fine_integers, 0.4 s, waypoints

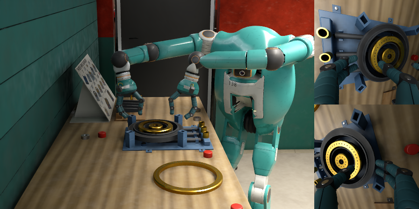R 597 -327 106, 5 27 -96, 29 -93 -25, 48, tips 0 -37 146, 12 29 147, -12 29 147. L 510 -138 111, 24 -19 -95, 51 -81 29, 47, tips 0 36 145, 12 -29 146, -12 -29 146. Base. Camera 1967 619 628, -82 -49 -28, -51 86 0
59677,-32657,10567,-28437,-4065,-1231,4848,0,-3672,14574,1152,2866,14673,-1151,2905,14676,50999,-13774,11084,27567,8261,2672,4714,0,3554,14542,1152,-2872,14607,-1152,-2868,14641,0,0,0

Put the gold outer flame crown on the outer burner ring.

59578,-32670,11011,-28439,-4078,-1202,4183,0,-2992,14569,1151,2882,14667,-1151,2921,14669,51004,-13733,13265,27584,8271,2665,4206,0,3047,14541,1152,-2914,14602,-1152,-2827,14644,0,-7,-1
